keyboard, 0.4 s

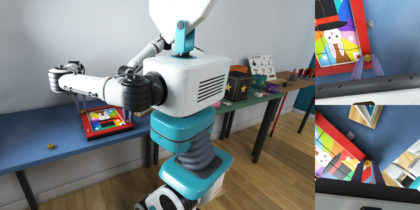R -144 460 807, 0 100 0, 90 0 -44, 23. L -430 461 896, 0 100 0, -89 0 -45, 23. Base. Camera 1323, 1 42 91, 100 -3 0

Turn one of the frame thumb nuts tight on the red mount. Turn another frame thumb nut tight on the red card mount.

R> z15 L> z10
